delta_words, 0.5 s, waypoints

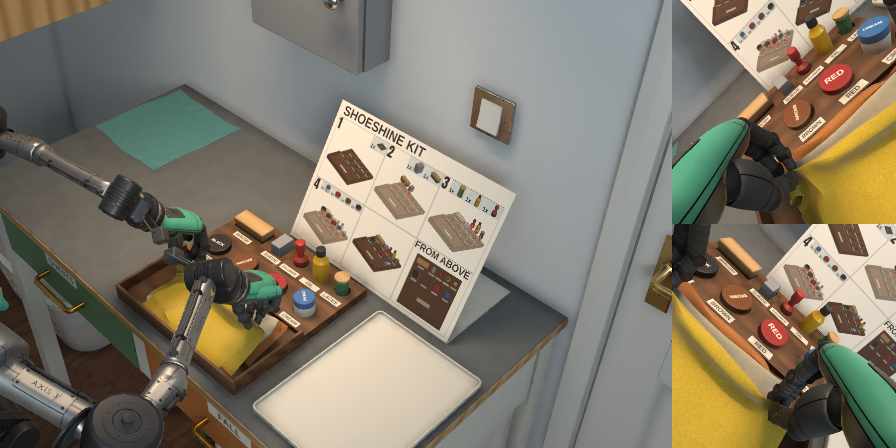R -141 1116 1060, 0 100 0, 57 -1 82, 0, tips 15 34 125, 25 48 125, 7 49 126, -10 43 56, -22 42 51. L -273 1114 1204, -1 100 0, -79 0 -61, 0, tips 20 -45 122, 23 -59 124, 6 -45 124, -10 -43 56, -22 -42 50. Base. Camera 1172, 0 65 76, 100 -1 0

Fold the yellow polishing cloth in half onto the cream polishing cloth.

R right 9 down 14 away 10 tipaway 0t503530488i495487494m497486492r500500500l501499501 L right 9 down 17 away 10 tipaway 0t498482492i499508498m499509494r500500500l501501501 B500500500
